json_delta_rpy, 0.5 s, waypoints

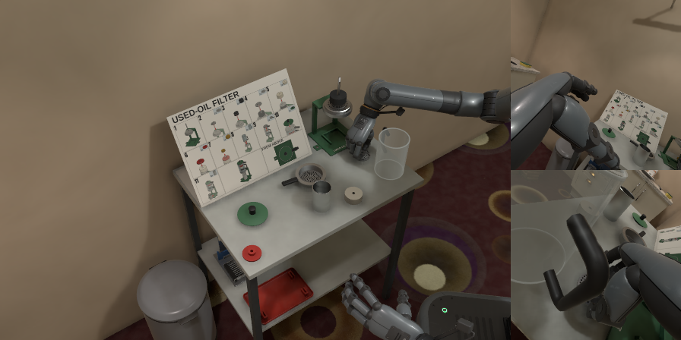R 484 -380 734, -4 1 -100, 57 82 -2, 6, tips 16 29 107, 25 60 109, 6 44 70, -13 40 62. L 455 296 991, 23 -92 -31, -92 -10 -38, 96, tips 17 13 122, 29 -106 123, 6 -107 125, -18 -107 121. Base. Camera 558 924 1978, 15 -69 -71, -99 -16 -6

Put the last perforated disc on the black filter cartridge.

{"right": {"position": {"x": 0.3, "y": -0.2, "z": 25.7}, "grip": 0.00, "thumb": {"thumb_x": 2.1, "thumb_y": 7.7, "thumb_z": -2.2}, "index": {"index_x": -0.9, "index_y": -8.6, "index_z": -3.6}, "middle": {"middle_x": 0.0, "middle_y": 0.0, "middle_z": -4.4}, "ring": {"ring_x": 0.0, "ring_y": 0.5, "ring_z": -3.9}}}
